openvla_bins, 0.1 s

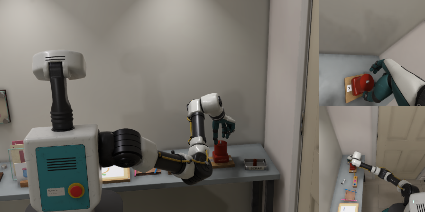R 262 138 2051, 2 94 35, 60 -30 74, 63, tips 15 8 124, 24 85 126, 7 85 125, -10 40 64, -21 39 59. Base. Camera 992, -4 -93 -36

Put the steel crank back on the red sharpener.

128 128 128 128 128 128 165 128 128 128 128 128 128 128 128 128 128 128 128 128 128 128 128 128 128
